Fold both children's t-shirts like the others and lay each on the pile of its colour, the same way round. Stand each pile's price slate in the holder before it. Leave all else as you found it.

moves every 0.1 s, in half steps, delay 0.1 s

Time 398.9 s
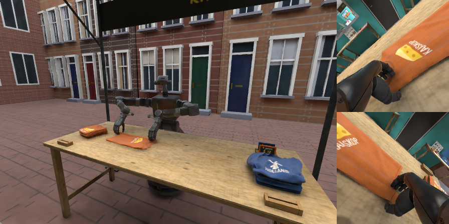C513 R384633599500600500458500409050t515515624i521579625m504579625r487580622l473582609e358570691 L465633562500600500542500591050t515485624i521421625m504420625r488420622l472418609e552570566

R502504500 L502504500
R502502502 L502504502
R502502502 L502504502
R502502502
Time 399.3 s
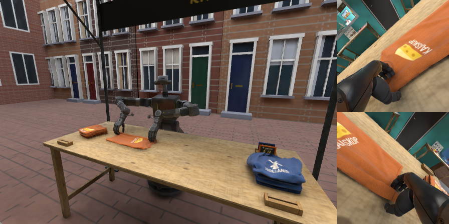C513 R384634599500600500458500409050t515515624i521579625m504579625r487580622l473582609e358570691 L465634562500600500542500591050t515485624i521421625m504420625r488420622l472418609e552570566

R502504500 L502502500
R502504500 L502504500
hold
R502502502
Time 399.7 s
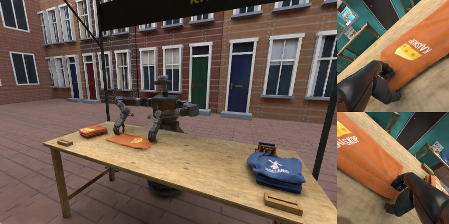C513 R384635599500600500458500409050t515515624i521579625m504579625r487580622l473582609e357570690 L465634562500600500542500591049t515485624i521421625m504421625r488420622l472418609e552571566

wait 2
Rt500503500i500497500m500498500r500497500l500498500 Lt500497500i500502500m500503500r500503500l500503500
R500500498t500504500i500498500m500499500r500494500l500494500 L502502498t500496500m500501500r500506500l500506500
R501502496t501510499i500495500m500498500r500494500 L501502496t500490499i500505500m500502500r500506500
R501502496t500504500m500496500l500498500 L501502496t500497500m500504500r500503500
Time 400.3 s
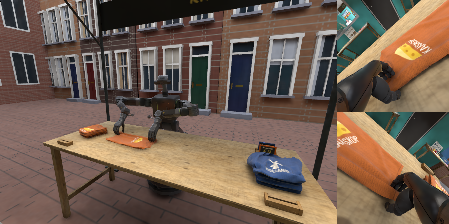C513 R383635599500600500458499409043t515519624i521577625m504577625r487575622l473577609e357570690 L465634561500600500542500591043t515481624i521423625m504423625r488425622l472423609e552571566

R499502496t500503500i500495500m500496500r500495500l500496500 L501502496t500498500i500501500m500501500r500503500l500503500
R499502496t499502501i500495500m500496501l500496500 L499502494t501490498i500506499m500503499r500504500l500504500
R499502496i500495500m500496500r500494500 L499502494t501481495i500510498m500505499
R499502496t500503500i500495500m500496500l500495500 L499502494t502479494i500511498m500506499r500503500
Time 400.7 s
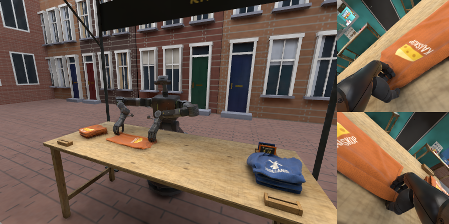C513 R383635597500600499458499409034t515523625i521571625m504572625r487570622l473573609e358570689 L464635560500600500542500591027t516470622i521429624m504427624r488429622l472427609e552571566

R499502496t500505500i500495500m500496500r500494500 L501502496i500509499m500506500r500503500l500503500
R499502496t500505500i500496500m500496501l500495500 L501502496t501492498i500507499m500505499r500504500l500504500
R501502496i500496500m500496501r500494500l500495500 L499500496t500495500i500506500m500505500r500505500l500505500
R499502496t500505500i500496500m500496501l500495500 L499502496t500496500i500506499m500504500r500504500l500504500
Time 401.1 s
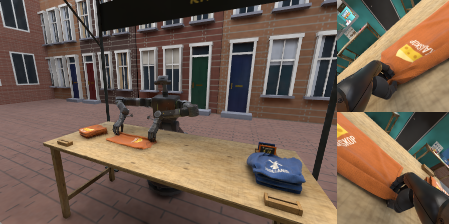C513 R382635596500600500458499409023t515528625i521566625m504566625r487564622l472567609e358570688 L464635559500600500542500591006t517457619i521438623m504434623r488433622l472431609e551571566

R499502496t500505500i500496500m500495500r500494500l500494500 L499502494t500495499i499506499m500504500r500504500l500504500
R499502496t500505500i500496500m500495500l500495500 L499502494t500493498i499506499m500504500r500504500l501504500
R499502496t500505500i500496500m500495500r500494500l500494500 L499502494i500506499r500504500l501504500
Rt500505499i500496500m500496500r500494500l500494500 Lm500503500
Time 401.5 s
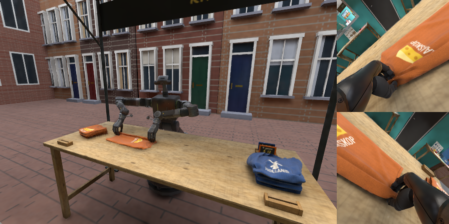C513 R382635595500600500458500409011t515534625i521560625m504560625r487557622l472559609e358570687 L463635558500600500542500591003t517457620i521440624m504438624r488439622l473437609e551571566

Rt500506499i500496500m500495500r500494500l500494500 Lt500491497i500508498m500503499r500503500l500503500
R502504500t500506500i500496500m500495500r500494499l500494500 Lm500504499
Ri500495500m500495500r500494499l500494500 Lr500502500
R502502502t500506500i500495500m500495500r500495500l501494500 Lt500490496i500509497r500502500l500502500
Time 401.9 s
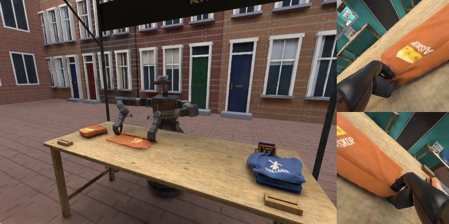C513 R382635594500600499458499409005t515536625i521557626m504556626r487549621l472552610e358570687 L463635558500600500542500591002t517457620i521440624m504440624r488441622l473439609e551571566

Rt500503499i500494500m500495500 Lm500504499
Ri500493500m500494500 Lt500489496
Ri500492499m500499499
Rt501506499i500492498m501498499 Li499510497r500501500
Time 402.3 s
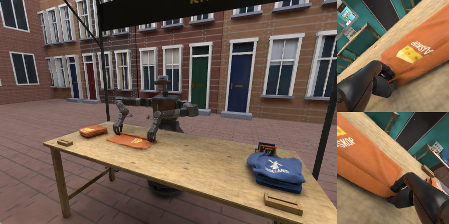C513 R382634594500600500458499409004t515534626i521553626m504553626r487547622l473549610e358570687 L463635557500600500542500591002t517456621i521440624m504440624r488442622l473441609e551571566

Rt501516496i499492497m501496498 Lr500502500l500501500
R502502502t502524491i499490495m501493497 Lm500504499
Rt503530488i498486494m500491496 L504502501
Lt500488496
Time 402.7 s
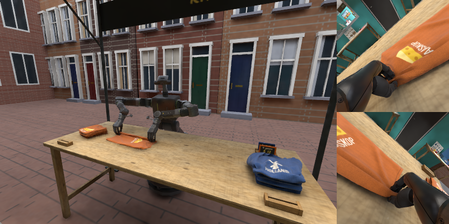C513 R382634594500600500458500409002t514536625i521554626m503553626r487547622l473549610e358570687 L463634558500600500542500591001t517456621i521440625m504440625r488443622l472442609e551571566

L504504501t500488495
Li500511496m500504498r500501499l500501500
Lt500488495m500505498
hold
Lr500501500
hold
R500498502 L502498498
R498488500 L501488496
R497478495 L499478492
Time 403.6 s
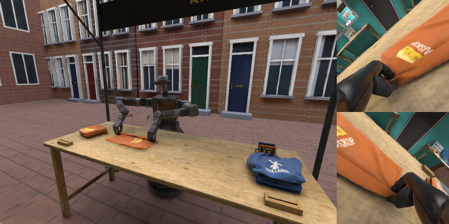C513 R382633594500600500458500409002t514537625i520554626m503553626r487547622l473549610e358570687 L463633557500600500542500591001t517456621i521440625m503441625r488444622l472443609e551571566

R497470492500498500500 L497470490i499512496
R497470490 L498468488t500487495
R495470489 L496466485
R494470485 L495466481m501505498r500501500l500501500
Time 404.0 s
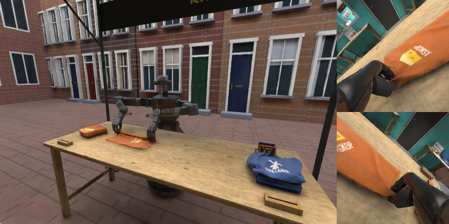C513 R380628592500600500459500409002t514537625i520554626m503553626r487547622l473549610e358568686 L462627554500600500542500591001t517456621i521439625m503441625r488444622l472443609e551568566

R493468481 L491466477
R493470477 L489466474i500513496
R489468474 L488464470500498500500e486476502
R488468472 L488464468r500501500e486478502
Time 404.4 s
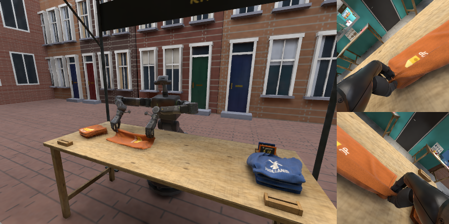C513 R378622587500600500459500409002t514537625i520554626m503553626r487547622l473549610e358566683 L459620548500600500541500591001t517456622i521439626m504441625r487445622l472443609e549565567

R488468470 L487464466t500487494
R488470470 L487466466i499513495m500506498
R488466468 L485462464
R488464470 L485460464
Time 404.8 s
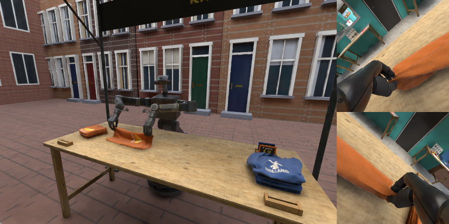C513 R376616581500600500459500409002t514537625i520554626m503553626r487547622l473549610e360563679 L456614541500600501541499591001t517456622i521440626m504441625r487445622l472443609e546562567

R488462472 L487460466t500486494
R488460472e510478473 L486456468l500501500
R488458472 L486452468
R488458472 L487450466r500501500
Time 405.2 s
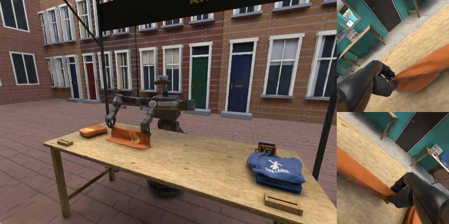C513 R373609575500600500459500409002t514537625i520554626m503553626r487547622l473549610e361560674 L453606534500600501541499591001t517456622i521440626m504441625r487445622l472444609e543559567

R488458470 L487454466
R490462470 L486458468
R490466472 L486464468e473484504
R490472472 L487472466
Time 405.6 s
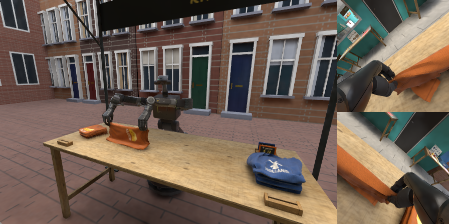C513 R370602569500600500459500409002t514537625i520554626m503553626r487547622l473549610e363557669 L450597527500600501541499591001t517456622i521440626m504442625r487446622l472444609e538556568

R488478472 L487482466
R488484470 L487488466
R488490472 L485496466
R489494474 L485498464
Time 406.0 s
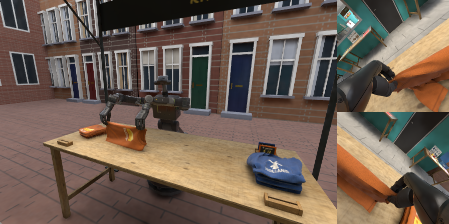C513 R367598562500600501459501409002t514537625i520554626m503553626r487547622l473549610e365557663 L446595519500600501541499591001t517456622i521440625m504442625r487446622l472444609e532556568

R491496477e512498473 L487500466
R493500479e512498475 L488504470
R493504481e511498479 L489510474
R494512485e507508481 L491516479
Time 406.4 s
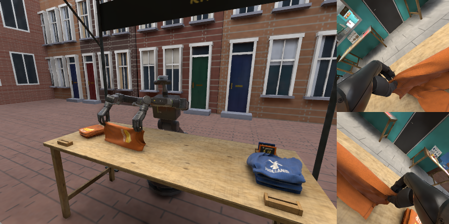C513 R365599557500600500459500409002t514537625i520554626m503553626r487547622l473549610e368556659 L443597513500600501541499591001t517456622i521440626m504441625r487446622l472444609e525557569

R494514485e506510483 L493522479
R496516487 L494526483
R497510490 L496520483
R500512498 L499518492
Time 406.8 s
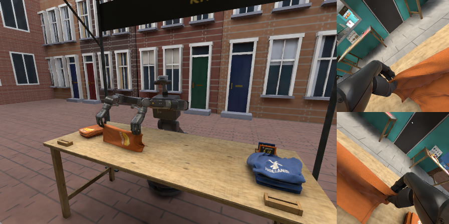C513 R364603555500600500459500409002t514537625i520554626m503553626r487547622l473549610e368558656 L441602509500600501541499591001t517456622i521440625m504441625r487446622l472444609e522560569

L501508496
R502498500
hold
hold
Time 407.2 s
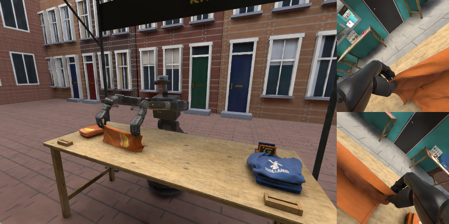C513 R363603554500600500459500409002t514537625i520554626m503553626r487547622l473549610e368558656 L441603508500600500541500591001t517456622i521440626m504441625r487446622l472444609e521561569

hold
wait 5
R505502507 L507504509
R508510513 L510510516
R509516519 L513516520
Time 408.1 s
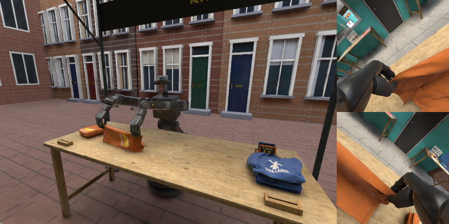C513 R364604555500600500459500409002t514537625i520554626m503553626r487547622l473549610e368559657 L442604509500600500541500591001t517456622i521440626m504441625r487446622l472444609e523562569

R511518522 L513518522
R513520524 L513522524
R515522524 L513526526500502500500
R515524526500502500500 L514528528e523504495
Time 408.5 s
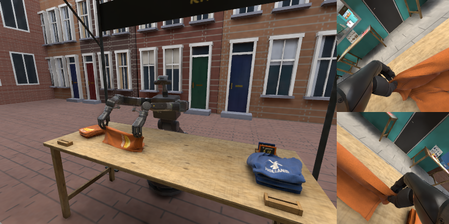C513 R366609559500600500459500409002t514537625i520554626m503553626r487547622l473549610e366561661 L444608513500600500541500591001t517456622i521440625m504441625r487446622l472444609e528563567

R514526528 L516528531
R516528531 L516526531
R516528531 L516530532
R516530531e491508521 L516532531
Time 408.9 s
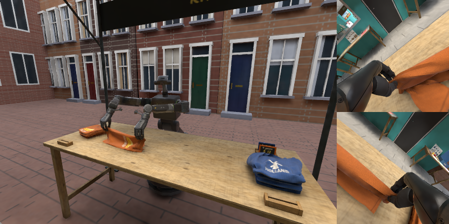C513 R369615566500600500458500409002t514537625i520554626m503553626r487547622l473549610e363563666 L447615520500600500542500591001t517456622i521440625m504441625r487446622l472444609e534564566

R516532531e494504517 L518532531
R516530531e494506517 L516532531
R516530531e494510517 L516530531
R516532532e491518521 L516534532
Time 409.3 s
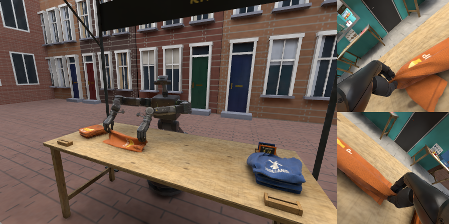C513 R371621571500600500458500409002t514537625i520554626m503553626r487547622l473549610e361564671 L449621526500600500542500591001t517456622i521440625m504441625r487446622l472444609e538567566

R514528530e494512517 L516528529
R514526530e493514519 L516526529
R514520528e496508516 L514520528
R514518528 L514518528
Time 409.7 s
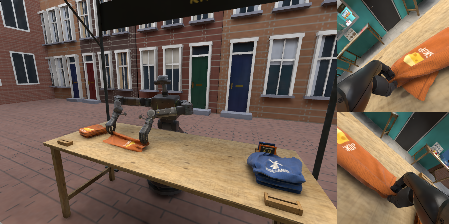C513 R374628578500600500458500409002t514537625i520554626m503553626r487547622l473549610e360567675 L452628532500600500542500591001t517456622i521440625m504441625r487446622l472444609e541569566

R515514526 L515514526
R513512524 L513512522
R511508520t503527489 L511510520
R508504515t503521492i500489495m501495497r500503500l499503500 L508504515t499491497i499511497m500504499r500499499l500499500
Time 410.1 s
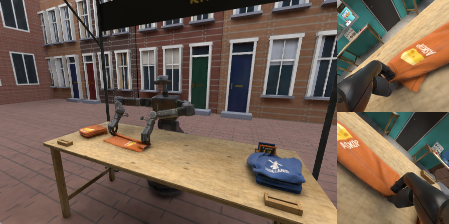C513 R376631582500600500458500409002t514537625i520554626m503553626r487547622l473549610e359568678 L455631537500600500542500591001t517456622i521440625m504441625r487446622l472444609e544570566

R507500511t501511497i500496498m501498499r500506500l499506500 L507500511t498503501i500504499m500500499r500495500l500494500
R505498509t501498499i500506499m501506499r500511500l499513500 L505498509t498511503i500499500m500497500r500492500l500492500
R505498509t500502499i499501499m501501499r500507500l501505500 L507498509m500498500r500495500
R507496509t500496499i500506499m501506499r500509500l500507500 L507498509t498515502i500492500m500492501r500492500l500492500
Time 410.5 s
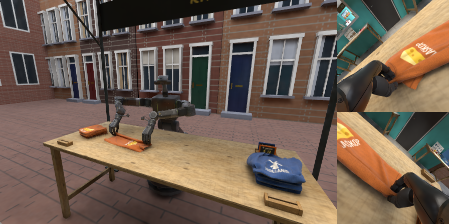C513 R377631584500600500458500409006t515536625i521557626m504557625r487555622l472557610e359568680 L455631539500600500542500591008t516463624i521440625m504440625r487440622l472438609e545570566

R507496509t500498499i500503499m500502500r500503500 L507496511t499505500i500498500m500498500r500498500l500498500
R507494509t500492499i500509499m500508500r500508500l500507500 L505496511t500507500i500494500m500494500r500494500l500494500
R505492511t500497500i500503500m500502500r500503500l500504500 L505494509t500500499i500499500m500499500r500499500l500499500
R507488509t500493501i500506501m500507500r500507500l501508500 L507490509t500506500i500494500m500494500r500493500l500493500
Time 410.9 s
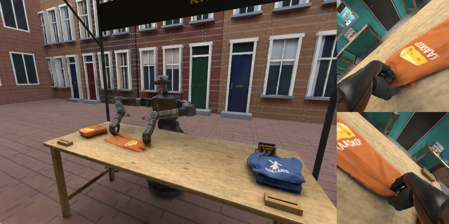C513 R378631586500600500458500409016t515532624i521563625m504562625r487562622l472563610e359568681 L456631540500600500542500591023t515472625i521434626m504434625r487434622l472432609e546570566

R507484509t500496501i500503501m500504500l500505500 L507484511t500501500i500499500m500498500r500498500l500498500
R505476507t500491500i500508500m500509500r500509500l500509500 L505474509t500507500i500494500m500493500r500493500l500493500
R503466506t500498500i500501500m500501500r500502500l500502500 L503464505t500502500i500498500m500498500r500499500l500498500
R503452505500502500500t500495500i500505500m500505500r500505500l500506500 L502450502500504500500t500507500i500493500m500494500r500493500l500493500e502472502
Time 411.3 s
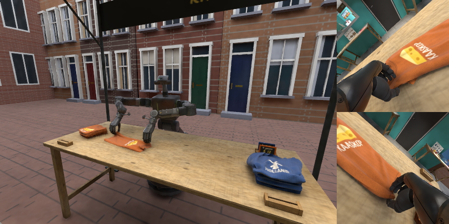C513 R379627587500600500458500409031t515524624i521570625m504570625r487570622l472572610e358567683 L457626542500600500542500591034t515478624i521429626m504428625r487428622l472426609e547568566

R504440503500506500500t500498500i500502500m500502500r501502500l500502500 L498440502500506500500t500501500i500498500m500499500r500499500l500499500e499464504
R504434501500510500500t500493500i500508500m500508500r500508500l500507500 L492434499500510500500t500506500i500494500m500494500r500493500l500494500
R506432503500514500500t500498500i500501500m500501500r500501500l500501500 L484436498500514500500t500502500i500499500m500499500r500499500l500499500
R511436506500516500500t500494500i500505500m500505500r500505500l500505499e505470491 L475440494500516500500t500507500i500494500m500493500r500494500l501494500
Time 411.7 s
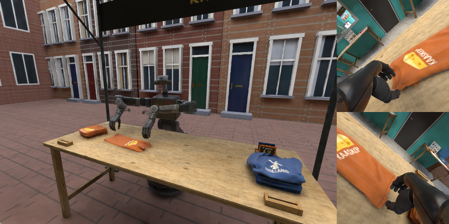C513 R379615588500600500452500412040t515519624i521575625m504575625r487576622l472577610e359563683 L455614542500600500548500588043t514482624i521424626m504424625r487423622l472421609e547562567

R515438506500520500500t500490500i500509500m500509500r500509500l501507500 L467444493500518500500t501508500i500492500m500492500r500492500l501494500
R515452506502522500500i500510500m500510500l501507500 L467454493500520500500
R515464506502522500500l501504500 L468464496500522500500l500496500
R515476506500520500500l500503500 L470474496500522502500t500502500
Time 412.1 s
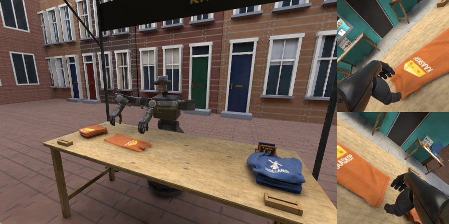C513 R382605589500600500440500420058t514510625i521584625m504584625r487584622l473584610e360558680 L448605540501600500559499580058t515490624i521416626m504416625r487416622l473415609e542559567

R516478504500522502500 L470478498500522502500
R514484504500522502500 L472484496500522500500l500499500
R512488504500520500500 L474488498500522500500
R508494503500512500500 L486494498
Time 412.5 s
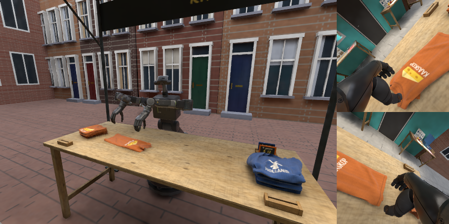C513 R384602590500600500430500429060t514509624i521584625m504584625r487584622l473586610e362555676 L442602539501600500570499571060t515491624i521416626m504416625r487415622l472413609e538559567

hold
L502496502498502502500
hold
hold
